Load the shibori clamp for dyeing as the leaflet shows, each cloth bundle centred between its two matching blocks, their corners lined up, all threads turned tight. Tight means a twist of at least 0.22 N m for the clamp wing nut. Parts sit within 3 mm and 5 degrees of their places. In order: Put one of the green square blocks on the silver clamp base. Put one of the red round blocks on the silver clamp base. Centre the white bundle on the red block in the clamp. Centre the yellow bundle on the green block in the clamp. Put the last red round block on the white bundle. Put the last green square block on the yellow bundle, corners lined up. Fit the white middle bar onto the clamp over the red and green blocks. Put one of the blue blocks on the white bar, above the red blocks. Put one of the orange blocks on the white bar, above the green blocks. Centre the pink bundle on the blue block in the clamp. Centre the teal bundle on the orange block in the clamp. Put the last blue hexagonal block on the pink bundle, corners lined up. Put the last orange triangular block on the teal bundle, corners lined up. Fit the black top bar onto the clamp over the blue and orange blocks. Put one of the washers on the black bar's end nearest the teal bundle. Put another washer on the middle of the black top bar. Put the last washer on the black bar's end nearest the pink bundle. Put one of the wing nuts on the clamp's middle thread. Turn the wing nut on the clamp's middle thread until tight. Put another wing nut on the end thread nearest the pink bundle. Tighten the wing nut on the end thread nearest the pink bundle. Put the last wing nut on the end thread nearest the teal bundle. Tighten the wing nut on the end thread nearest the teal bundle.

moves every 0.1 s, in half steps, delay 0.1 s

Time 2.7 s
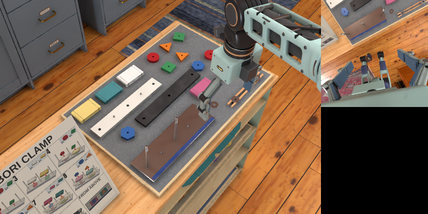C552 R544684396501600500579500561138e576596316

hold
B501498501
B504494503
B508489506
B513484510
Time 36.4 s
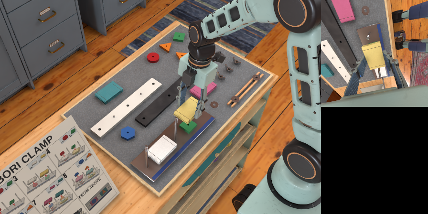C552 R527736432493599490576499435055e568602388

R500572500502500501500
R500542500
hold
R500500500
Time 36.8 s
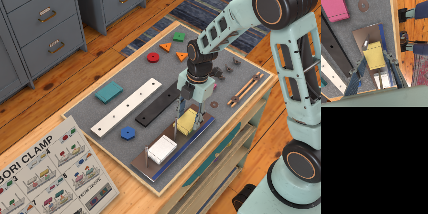C552 R527749432493599490576499435055e561607397

hold
hold
R500508500
R500516500
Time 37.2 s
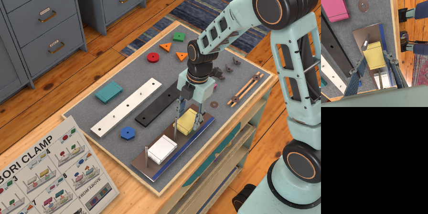C552 R527749432493599490576499435055e561607397

R500514500
R500506500
hold
hold
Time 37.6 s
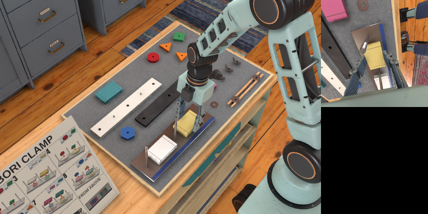C552 R527752432493599491576499435055e560609399

R500502500500500500510
hold
hold
hold
R500488500
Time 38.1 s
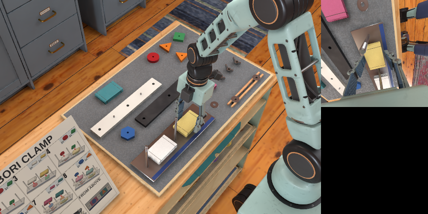C552 R527752432493599491576499435065e559609399

R500462500
R500434500
R500408500
R498396508500496500500
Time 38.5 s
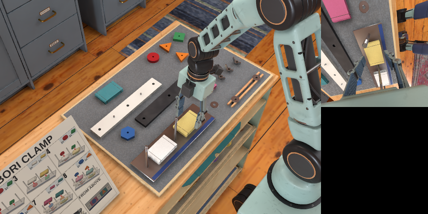C552 R527744432492599491576500435065e563605394

R491394522502490501500
R482414547504478499500
R472452575506464500500
R464488596508456502500
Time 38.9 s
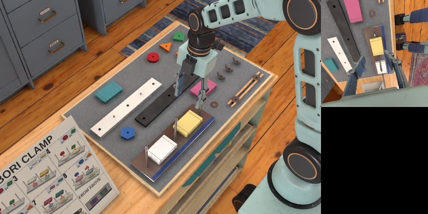C552 R525723437493599493581502441065e570600385

R462518601510452503500
R462532601510452503500
R464536604512452501500e469550578
R464538604512452501500
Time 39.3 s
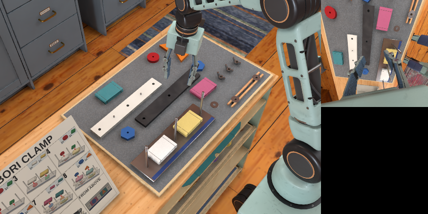C552 R517724458493600496596505472065e562607398

R462536603512452501500
R462536601512452501500
R463538600512452501500
R462538601512452501500
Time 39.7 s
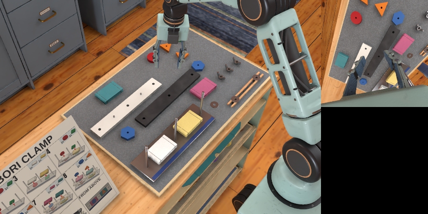C552 R509731480494600501599506508065e556620415

R462538603513452500500
R464540602513454498500
R463548600513454498500
R467554584511460499500
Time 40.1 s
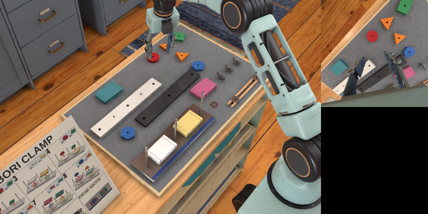C552 R502739502494600506590503543065e551639429

R480558555506474500500
R492550529504488501500
R497528512504496501500
hold
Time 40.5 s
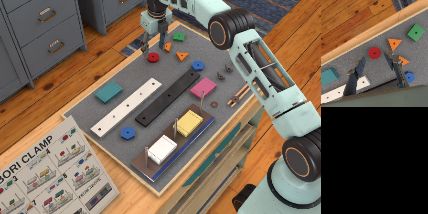C552 R497750514494599508580500561065e548659437

hold
hold
R498514499500500500497
R498526499
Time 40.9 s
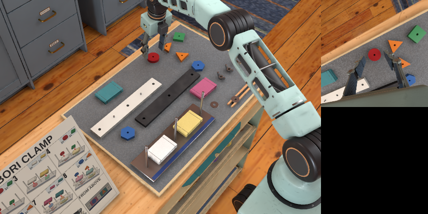C552 R497751515494599509579499561065e547659437

R498532499
R500528500
R500518500
hold
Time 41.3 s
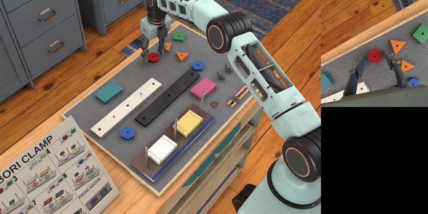C552 R497757515494599509579499561062e547662437

hold
R500500500502500501460
R500500500500500500460
R501500498500500500460
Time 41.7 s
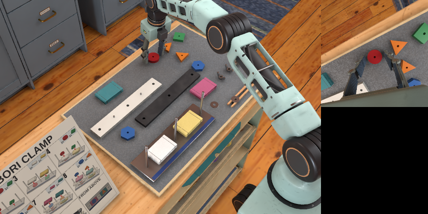C552 R497758515493599510579499561060e547662437

R500500500500500500460
R500500500500500500490
R500500500500500500490
R500496500500500500490
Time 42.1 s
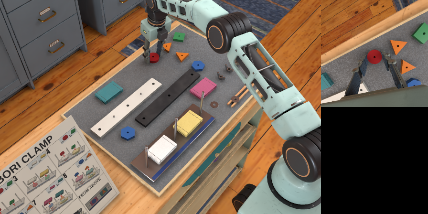C552 R497758515493599510579499561047e547662437

R500472500
R501444498
R501418488500494500500
R502404471498486499500
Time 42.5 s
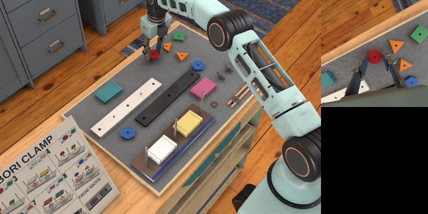C552 R497752515493599510579499561047e547659436

R505410445499476498500
R506428421497464495500
R507454404497456495500
R508472394497450495500
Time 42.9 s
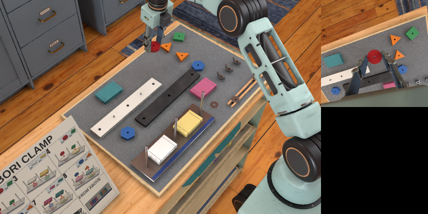C552 R498733504493599509567498574047e551639429

R509482390497448497500
R507484390495448496500
R507486390495448496500
R508486388497446497500
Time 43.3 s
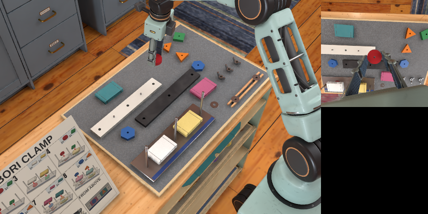C552 R499728481493600505535498594047e558622418

R510486388496446499500
R509486390496448499500
R508486392496450499500
R507486390496448499500
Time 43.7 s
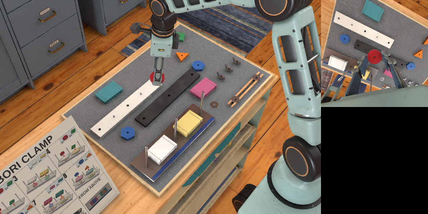C552 R501725457493600501496499600047e565611407

R507486392496448501500
R507486390496448501500
R508488388498448501500
R507498390497450503500
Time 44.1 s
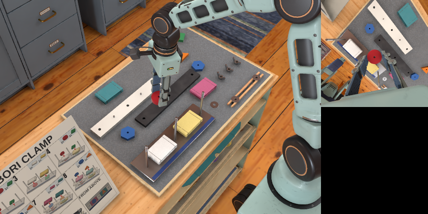C552 R503722433493600496458501591047e570604396

R508522402497454503500
R506548416497458503500
R503574438498470501500
R502590465498484501500e467528551
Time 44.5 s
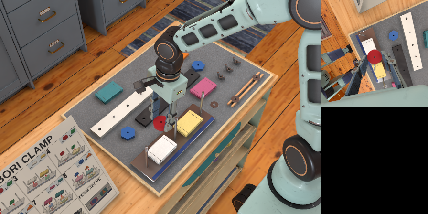C552 R504726411492599493429500571047e572601390

R500584485
R501564498
R500534500
R500510500
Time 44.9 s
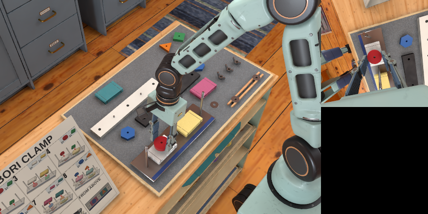C552 R505744407493599490424501565047e565607400

hold
hold
R500508500
R500516500
